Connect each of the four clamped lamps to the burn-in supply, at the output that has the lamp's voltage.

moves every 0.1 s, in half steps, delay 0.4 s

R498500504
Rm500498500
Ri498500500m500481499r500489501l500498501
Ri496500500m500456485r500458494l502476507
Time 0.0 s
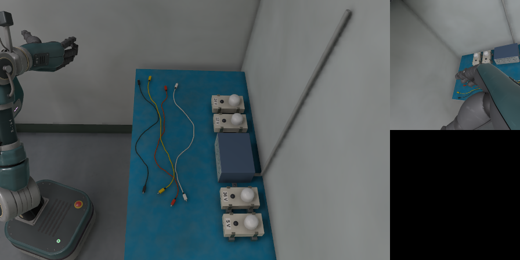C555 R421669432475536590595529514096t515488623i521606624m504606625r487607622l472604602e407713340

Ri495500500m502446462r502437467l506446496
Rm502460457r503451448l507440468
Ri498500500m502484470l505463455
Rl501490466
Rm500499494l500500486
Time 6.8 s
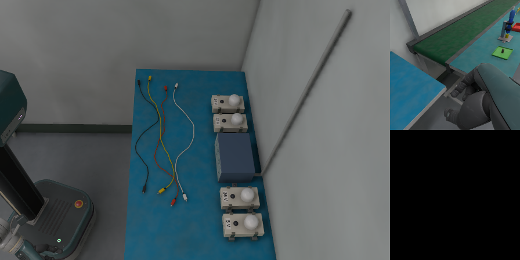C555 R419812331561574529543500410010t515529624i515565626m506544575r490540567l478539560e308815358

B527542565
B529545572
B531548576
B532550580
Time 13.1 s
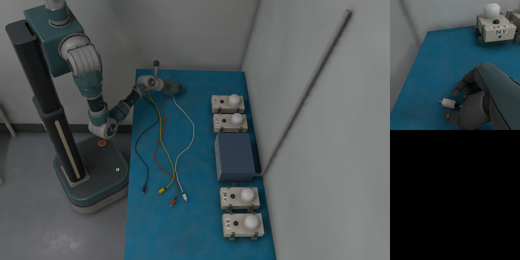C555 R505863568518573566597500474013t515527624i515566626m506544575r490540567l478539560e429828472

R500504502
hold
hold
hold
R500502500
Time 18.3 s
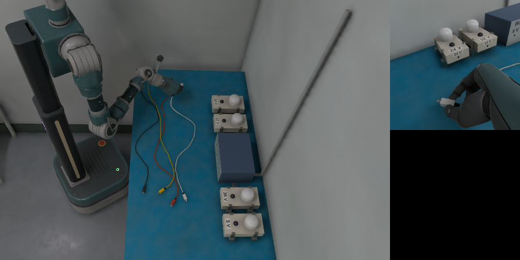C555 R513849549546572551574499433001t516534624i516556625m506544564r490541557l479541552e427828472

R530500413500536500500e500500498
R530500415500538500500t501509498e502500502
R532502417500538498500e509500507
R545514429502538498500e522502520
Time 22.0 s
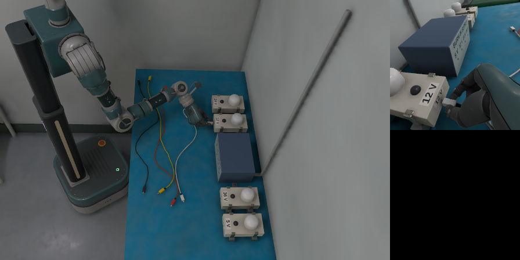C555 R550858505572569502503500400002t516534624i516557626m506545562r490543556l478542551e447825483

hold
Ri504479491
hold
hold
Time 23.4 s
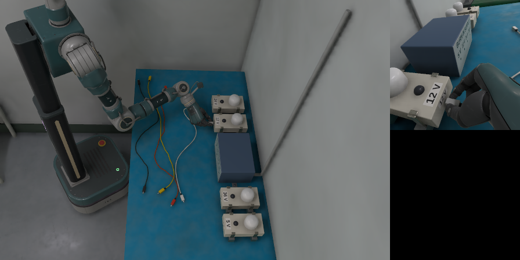C555 R551858505572569502504500400002t515535624i516558626m506545562r490543556l478542551e447825483

Rt500498499
hold
R498498500
R496498500
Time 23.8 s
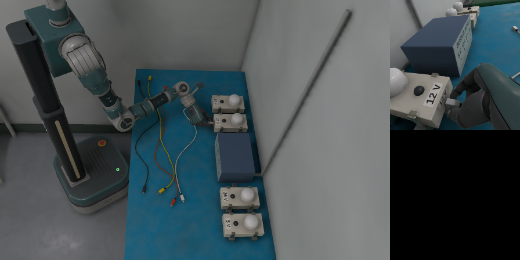C555 R551858505572569502503500400006t515532624i515561626m506545562r490543556l478542551e447825483

R488500501
R478502504
R482500504i500501500m500500501e495502492
Rt500500501m500500502r500499502l500499501
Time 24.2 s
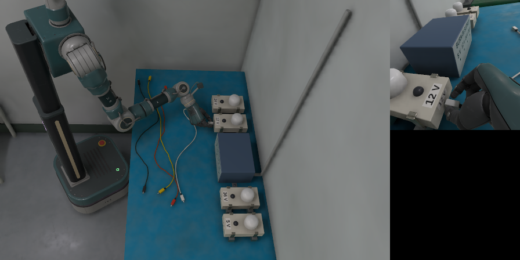C555 R551858504572569502503500400008t515531623i515563626m506545562r490543556l478542551e447825482

R498498500m500499507r500498506l501498505
Rm500499504r500498504l500498504
Ri500495500m500499509r500498508l501499507
Rt500504501i501493500
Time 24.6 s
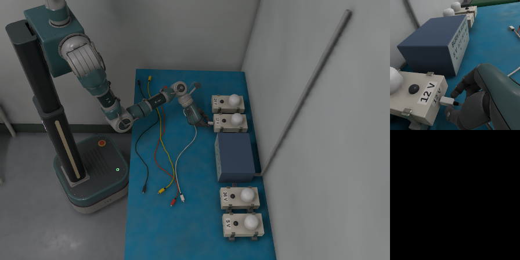C555 R548858505572569502503500400009t515531623i515564626m506545563r490543556l478541551e446826481

R498498502i501492499
Rt500504500i501492499l500500501
Ri500497499
Rt501513496i502486495m500500499r500501499l500500499
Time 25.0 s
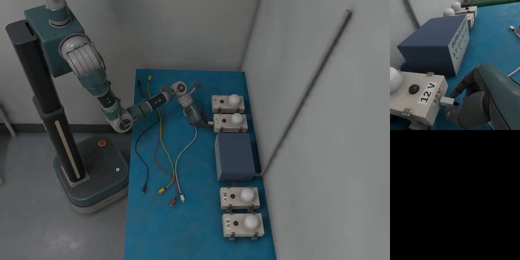C555 R548858505572569502503500400005t515531624i515560626m507543573r490540565l479539559e446826481

Rt503526490i505475488m500500497r500500497l500500497
Rt504534484i507467482
Rm500500497r500500497l501500497
Ri507467482m500500497r500500497
Rm500500497l501501498
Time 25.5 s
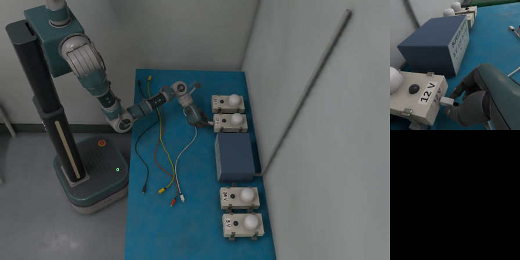C555 R548858505572569502503500400001t515534625i516557626m506544574r490540565l479539559e446826481

Rm500500497r500500497l500500498
hold
Rm500500497r499500497l500500498
hold
Rm500500497r500501498l500501498
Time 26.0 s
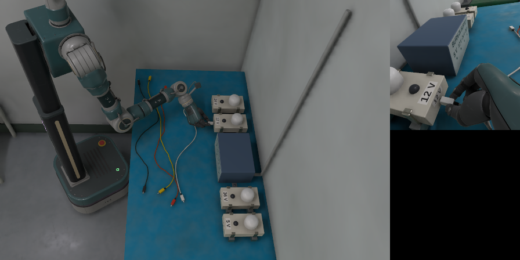C555 R548858505572569502503500400000t515536624i516557626m507544568r491540560l479540554e446825481

R500500502
R504500504
R511500505m500501498r499502499l500501499
R515498507
R517498508
R517498508
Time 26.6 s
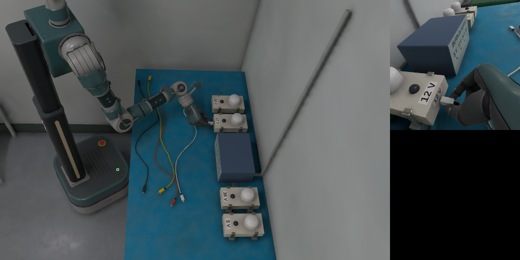C555 R548858505572569502503500400000t515536624i516557626m507544564r491541557l479541552e446825482

R517498510
R517500512t506530486r500501500
hold
R513500511
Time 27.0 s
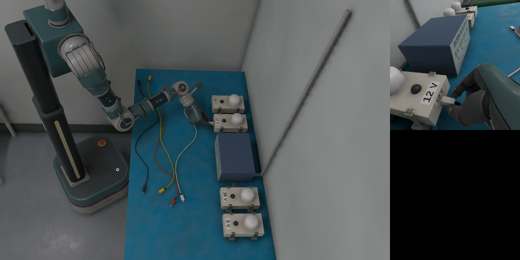C555 R549858505572569501502500400000t513537624i516558626m507545563r490542556l478541551e448825483

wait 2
R504500502
R498500496
R496500496t507530485
R494500499t504523490i505472488
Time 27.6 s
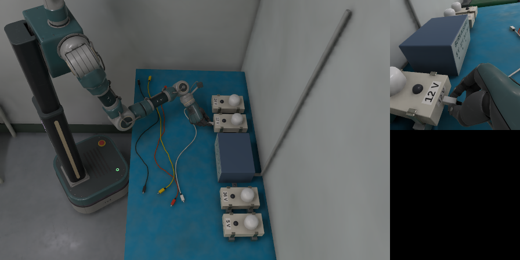C555 R550858506572569501502499400000t512538623i516559626m507545563r490543556l478541551e448825484

R496500500t501508497i501490497
R498500500t499500500i500501500
Rt500499500
Rt500499500i500501500
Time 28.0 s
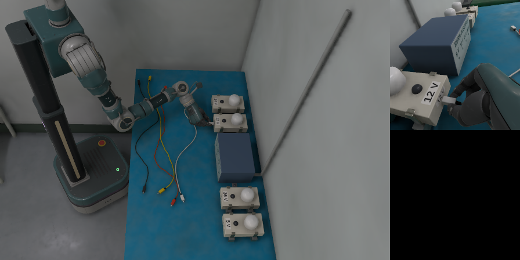C555 R549858505572569502503500400000t513538623i516558626m507545562r490543556l478541551e447825482

Rt500498500i499502500
R498498500t501495500i499505499m500500502r500499501l500499501
Rt502492500i499506499r500500503
Rt502495500i500503499m500499507r500499504l501498505
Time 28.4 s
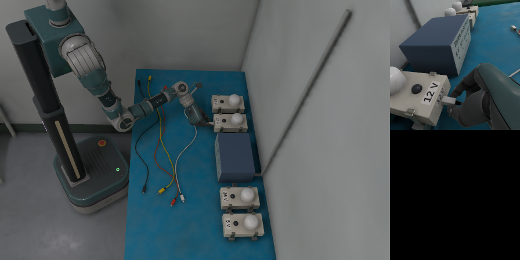C555 R549858505572569502503500400002t512535624i516561627m507545562r490543556l478541551e447825482

R496494500t502498501m500497506l501499504
R488478499500502500500m500499506r500497504
R477458494500504500500i500499500m499500505r500498504l500500502
R463448473502516500500m499501504e489502491
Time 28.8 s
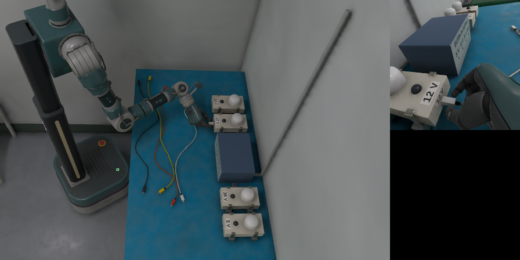C555 R549858505572569502503500400012t514529624i515566626m507544566r490542559l478540553e447825482

R457450450502530502500r500500502l500500502e489502491
R459466426500536502500r500500502
R463486413500538502500l501500502
R467498407500538502500
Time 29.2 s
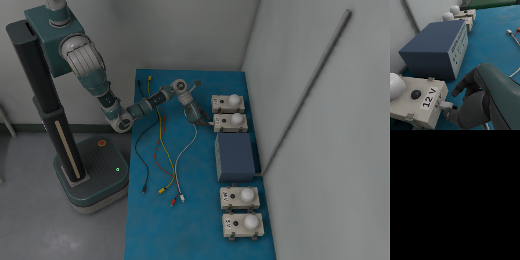C555 R545851503572569499498500400010t515529625i515566626m506543573r490540564l478539557e444826481

R467498407500538500500
R467498407500538500500l500500501e488504497
R467500405502538502500e486504505
R469500407502536502500
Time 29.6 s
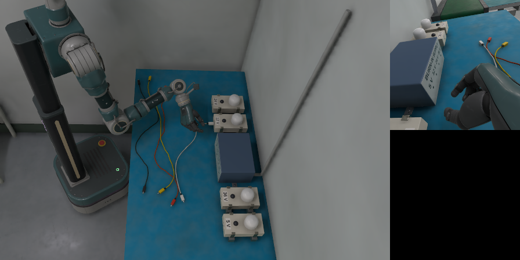C555 R537847485568570481472501404010t515529625i515565626m506543574r490540566l479539559e441826478

R469498407500538502500
R469498405500538502500
R469500405500538502500e506500503
R469502405500536502500e511498505
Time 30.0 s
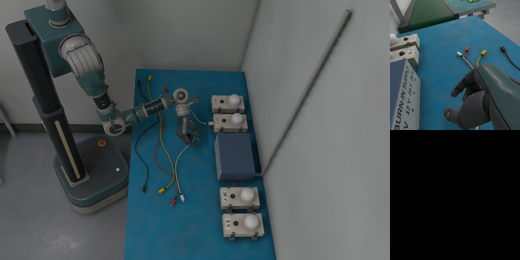C555 R531847464560571464448502415010t515529625i515565626m506543574r490540566l479539559e438827478

R469504409500536502500e516496498
R471514408500538500500e523494506
R470530415500538502500e527494507
R473544430502536502500e533492509
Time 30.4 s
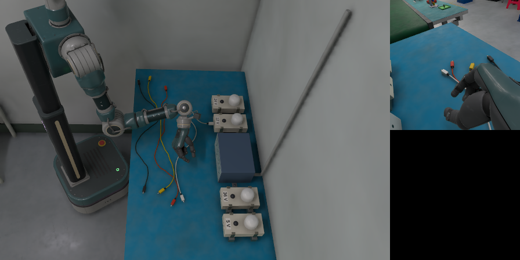C555 R524847443547572450427501432010t515529625i515565626m506543574r490540566l479539560e439827477

R478544444502534502500e542488516
R487532467500524500500e534490515
R493516487500512500500e519494506
hold
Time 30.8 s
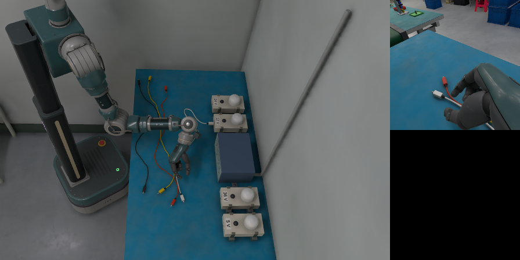C555 R517853425532573439411500454010t515529625i515565626m506543574r490540566l479539560e444826478

R496498498
hold
hold
R501508488e513496505
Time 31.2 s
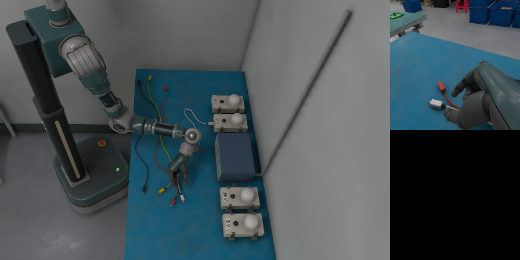C555 R516858420524573437406500465010t515529625i515565626m506543574r490540566l479539560e449824480

R504520476500502500500e521492508
R505528469
R505528467
R503526474
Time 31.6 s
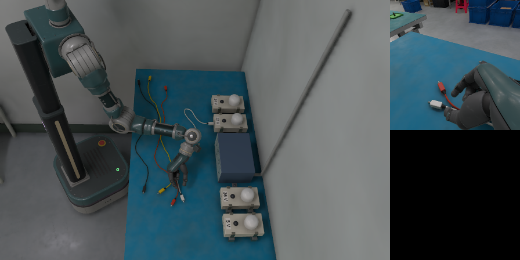C555 R516858419524573436406500465010t515529625i515565626m506543574r490540566l479539560e449824481

R500520484
R499514494
R500508498
hold
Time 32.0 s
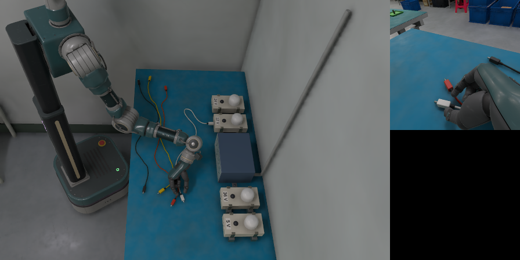C555 R517865412523573436406500466010t515529625i515565626m506543574r490540566l479539560e453823479

R498504500500500500500
hold
Rt499499500
hold
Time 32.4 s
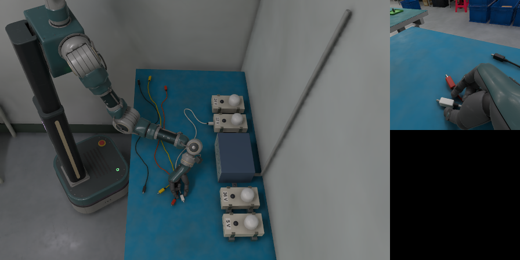C555 R517866411523573436406500466010t516529625i515565625m506543574r490540566l479539560e454822478

R500500500i499500500
R500498500t499503500i499497500
R500498500t499505500i500495500
Rt500505500i501494500
Rt500505500i501493500
Rt500505500i501494500
Rt499506500
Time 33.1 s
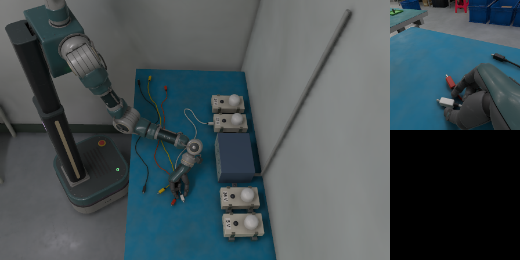C555 R517866411523573436406500466009t515530625i515565626m506543574r490540566l479539560e454822478

R498498500t501512496i502487495m500500499r500501499l500500499
Rt502522491i504478490m500500497r500500497l501500497
R498496500t502523490i504478490
R496480500500492500500t501516494i503486494m500500497r500500497l501501497
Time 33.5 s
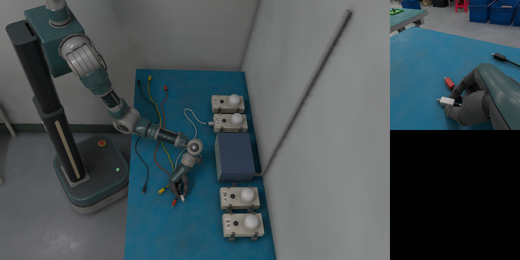C555 R518866411523573436406500466002t516534625i516559626m506544574r490540566l479539560e454822478

R496462500500484498500m500500497r500500497
R497442506498474498500m500500497r500500497l500500498
R500430518498466498500i502485494m500500497r500500497l500500498
R506436540498460498500t502516494i502483493m500500497l500500498
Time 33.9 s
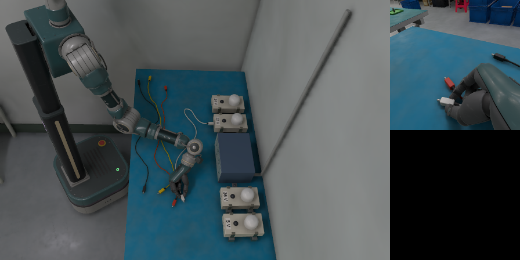C555 R518866411524573436406500465000t515535625i516557625m506544571r490540563l479539557e453823478

R512452559498460498500m500500497r500501497l500501498
R517474573498460498500t502520492i503480491m500500497l500501498
R519490576498460498500t502515495i502485494m500500497l500501498e458508504
R520498578498460498500t502516494i503483494m500501498r500501499e460506480
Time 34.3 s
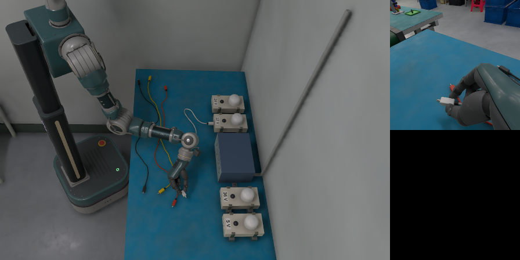C555 R518854414537573442415501447000t515536624i517558625m506544568r490540559l479540554e442826479

R520498578500460498500l500501499e466502457
R522498578500460498500r499502499e473496444
R522498578500460498500t502519493i502480491e482492443
R522500578500460498500t503523491i503477489e488494459
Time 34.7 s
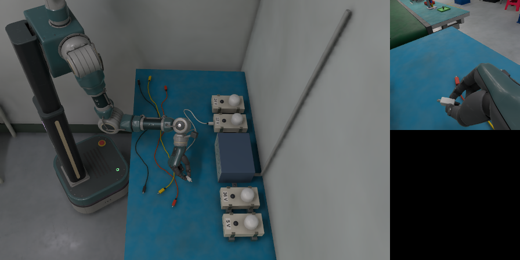C555 R523849430553572455435501424000t515536624i516557625m506544564r490541557l478541552e432829480

R525502574500460498500t504526489i505474487e492498479
R536512565500460498500t504524490i505476489m500500499e501496486
R549524551498460498500t502517494i503483493r500501499e507498493
R555534529498460498500e511496487
